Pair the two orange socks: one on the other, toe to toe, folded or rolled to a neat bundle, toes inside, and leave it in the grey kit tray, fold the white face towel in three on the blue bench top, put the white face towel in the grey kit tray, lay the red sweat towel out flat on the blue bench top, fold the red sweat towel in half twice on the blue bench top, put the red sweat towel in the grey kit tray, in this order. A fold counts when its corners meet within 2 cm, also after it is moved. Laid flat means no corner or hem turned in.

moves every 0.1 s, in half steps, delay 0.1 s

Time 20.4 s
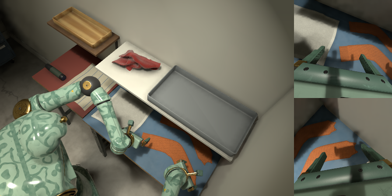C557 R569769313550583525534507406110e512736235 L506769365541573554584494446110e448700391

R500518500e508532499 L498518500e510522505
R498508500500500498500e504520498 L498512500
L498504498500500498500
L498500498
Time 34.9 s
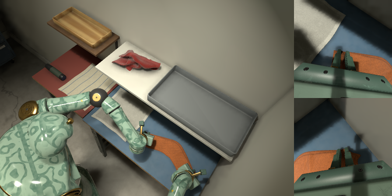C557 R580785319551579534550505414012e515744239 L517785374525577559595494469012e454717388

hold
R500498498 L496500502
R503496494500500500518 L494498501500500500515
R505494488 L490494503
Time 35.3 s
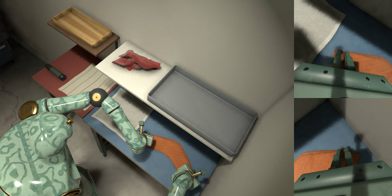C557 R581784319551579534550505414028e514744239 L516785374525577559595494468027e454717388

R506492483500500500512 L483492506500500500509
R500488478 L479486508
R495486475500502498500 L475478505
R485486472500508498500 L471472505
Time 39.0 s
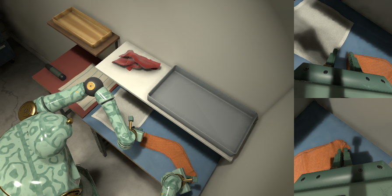C557 R574789314560576526532507405003e512747234 L503776376524577559595494469036e449706396

hold
hold
hold
R495494508498500502500 L496498500500506502500
R493480513496500502500 L490496501500514504500
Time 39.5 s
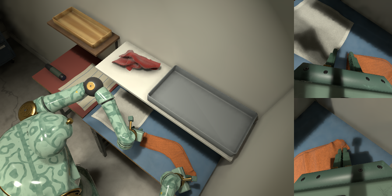C557 R574789314560576526532507405003e512747234 L503776376525577559595494468036e449706397

R487462523492498497500 L480492502499522506500
R480448532489496493500 L472490499499530510500
R473444541483490490500 L468490501499534512500
R471448549477482487500e523466545 L468492503499536512497
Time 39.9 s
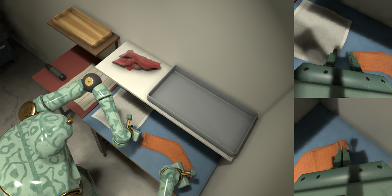C557 R570781320562576522534500406003e515743240 L499774376531579553587499451036e445703403

R465460559470472483500e524446553 L468492503501536512497
R461474564466468482500e524434561 L468490501501536512500
R459492566464470484500e521434571 L468488501499536512500
R461512566465474486500e515440580 L468490501499536512500
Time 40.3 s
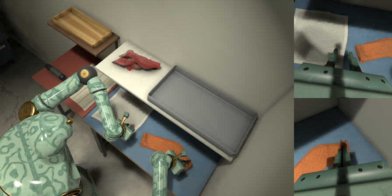C557 R563774333567572518550474418003e520730254 L492772376537582544570506429033e438699411

R466528557467482484500e508440591 L468492501499536512500
R471536545472488483500e502444597 L468490501499538512500
R476536534477494485500e494456590 L468490501499536512500
R481532526483500488500e492476578 L468490501499536512500
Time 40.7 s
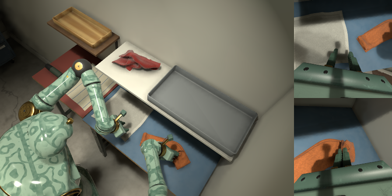C557 R556780345574567510555450433003e521719273 L485770376541585532547511412033e431698419

R488520517491500493500e492490551 L468490499499536512500
R493512509496500496500 L468490501499536512500
L468490501501536512500
L466490500501536512500
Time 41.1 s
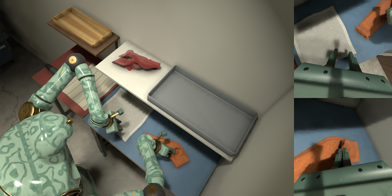C557 R554785348577563506552443436003e520718281 L478768376541589521520513403033e423697426

L468490499499538512500
L468490501499538512497
L468490501499536512500
L468490501499536512500
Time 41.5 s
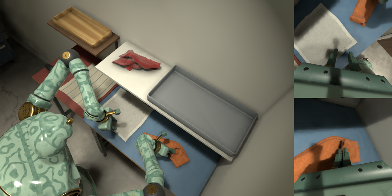C557 R554785348577563506552443436003e520718281 L471766376537592510491514401030e415697432

L468490499499536512500
L468490501499536512500
L468490501499536512500
L468490501501538512500
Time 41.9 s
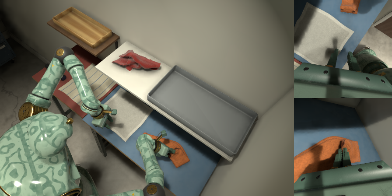C557 R554785348577563506552443436003e520718281 L464764376530595500463511408030e407697436

R498498500 L468490499501536512500
L468490499499536512497
L468490501499536512497
L470490501499534512500
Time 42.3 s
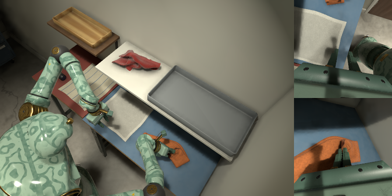C557 R554785348577563506552443436003e520718281 L457762376520598492436507424027e402698438

L478492500499526510500
R500500500498500500510 L486496498499516506500
R500500500498500500508 L492498499500508502500
R498498500500500502500
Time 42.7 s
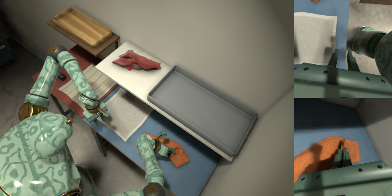C557 R554785348577563505552442437013e519718281 L453761376514598489426503433027e401698438

R496498502508500505504
R493498505515500510523
R491500509524500519500
R488500515531500526513
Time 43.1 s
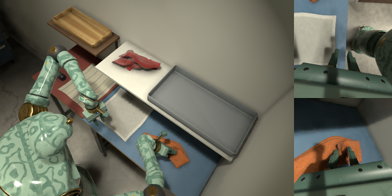C557 R553785349573567510555450433034e520720276 L453761376514598489425503433027e401698438

R484500520531500526500
R477500526528500521500
R472500533519500514500
R468500535509498509500
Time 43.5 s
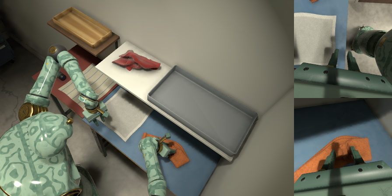C557 R548785355560575526561477424048e521725271 L453761376514598489426503433027e401698438

R466498533499494506500
R469494527495488508497
R470492519493480511500
R471490511488472515500
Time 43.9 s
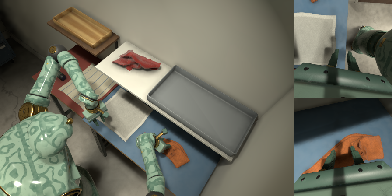C557 R542784360554579529567480429045e521724275 L453761376514598489426503433027e401698438

R471488507488470517500
R469488507488470517496
R469488507486468517500
R469488507486468517500
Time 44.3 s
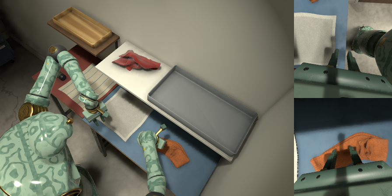C557 R535782362538587531584483448041e521722274 L453761376514598489426503433027e401698438

R469488507488470517500
R467490508488472517497
R459494510490476515500
R446500512493482509500
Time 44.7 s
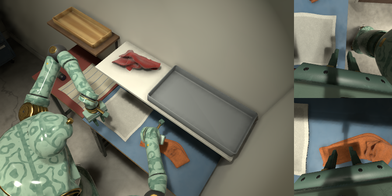C557 R527780364518594529595490471038e520720277 L453761376514598489426503433027e401698438

R436508513495490506500
R434512515
R444512512
R463508508e496496518
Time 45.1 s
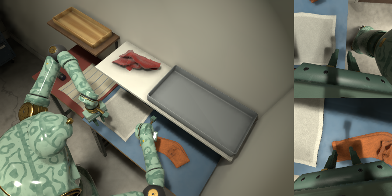C557 R515782367515595527597492476038e520720282 L453761376514598489426503433027e401698438

R481504504
hold
hold
hold
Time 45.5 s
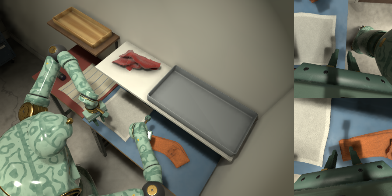C557 R512783368515595527597492475038e519720283 L453761376514598489426503433027e401698438

R515496492
R532492483
R558488470
R577484460
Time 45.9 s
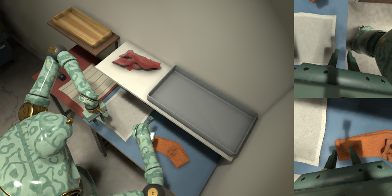C557 R519782364515595528597492475038e520720279 L453761376514598489426503433027e401698438

R583482457500504500500
R581484456500510498500
R571490459500520498500
R560496462500528496500
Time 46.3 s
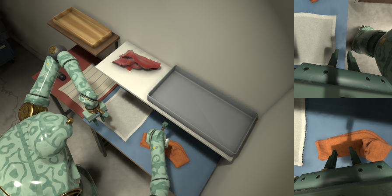C557 R536779355517595527594492468038e521719269 L453761376514598489426503433027e401698438

R554498466498534496500
R548498467498538496500
R548498467500538496500
R546500467500538496500
